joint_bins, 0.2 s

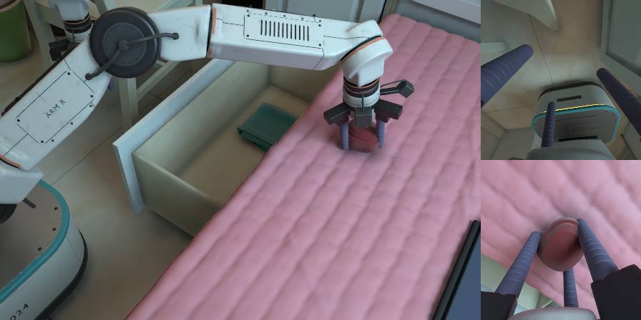R joints 129 16 -52 55 56 -79 -31, 652 -708 470, 19 -16 -97, -2 -99 16, 65. L joints 123 20 67 104 93 88 -132, 513 -16 384, 0 0 -100, 0 -100 0, 116. Torso joints 81. Camera -45 -853 1179, 53 35 -77, 57 -82 2

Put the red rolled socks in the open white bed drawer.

134 125 127 131 126 124 131 122 128 128 128 128 128 128 128 255 128
